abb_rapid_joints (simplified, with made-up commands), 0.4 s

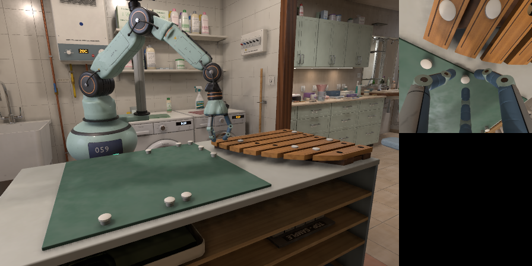R joints -45 43 87 -9 43 51, 421 404 79, 9 0 -100, 100 0 9, 40, tips 0 -30 147, 24 14 147, -23 14 147. Torso joints 317. Base. Camera 1197 -44 294, -88 42 -21, 43 90 -3
MoveAbsJ [-44.8,42.7,87.4,-9.4,43.4,51.2], v10, fine, tool0;
g_MoveTo 40.4;
Set_thumb [0.0,-29.8,147.4];
Set_index [23.8,13.8,146.6];
Set_middle [-23.5,14.0,146.5];
Set_torso [316.7];
Set_base [0.0,0.0,0.0];

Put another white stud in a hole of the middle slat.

MoveAbsJ [-34.3,41.1,89.7,-7.7,42.1,39.7], v300, fine, tool0;
g_MoveTo 39.5;
Set_thumb [0.0,-27.8,146.6];
Set_index [24.2,13.4,146.6];
Set_middle [-23.6,14.1,146.5];
